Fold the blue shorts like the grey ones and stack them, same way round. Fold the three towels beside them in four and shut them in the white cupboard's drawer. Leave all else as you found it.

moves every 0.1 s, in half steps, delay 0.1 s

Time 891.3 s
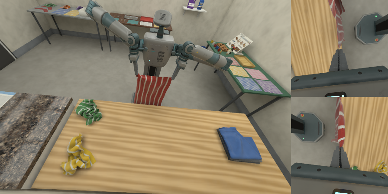C550 R495649432513598485484487402003e417560487 L573649426485598487507515599002e664606435

R499526502e502538501 L499524502
L499510504
hold
hold
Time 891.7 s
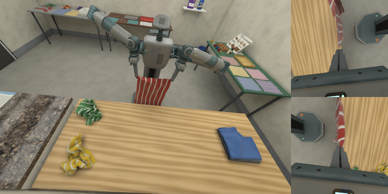C550 R495653432513598485484487402003e417566488 L573653426485598487507514599002e664612435

hold
R501500503
hold
hold
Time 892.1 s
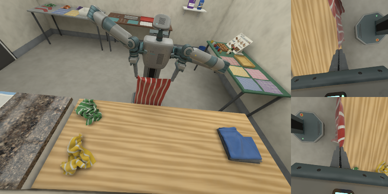C550 R495654432513598485484487402003e417567488 L573653427485598487507515599002e664612435

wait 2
R500514500 L500516500
R499532496 L501534496
R497556489497500501500 L500558487
R496572480 L500574481
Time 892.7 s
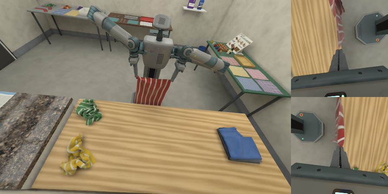C550 R495655432513598485484487402003e417567487 L573655426485598487507515599002e664613435

R497574472 L499576472
R496568467497500501500 L497570465498502499500
R495552458496500501500 L497554457496502501500
R495538450492498499500 L496540448494500500500
